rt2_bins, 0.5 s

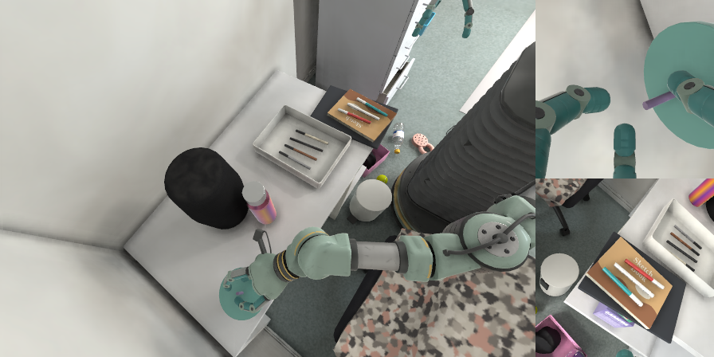R 464 -22 983, -13 80 -59, 98 19 4, 142, tips 0 -82 147, 71 41 147, -71 41 147. L 511 895 915, 46 69 -56, 12 -67 -73, 42, tips 0 45 151, 18 -11 147, -18 -11 147. Camera 387 789 1541, 34 -24 -91, -80 -59 -14

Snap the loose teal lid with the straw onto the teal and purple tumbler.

0 127 127 128 128 128 128 0 128 128 128 128 128 128 128 128 128 101 88 177 144 116 128 157 128 115 126 132 125 128 124 126 128
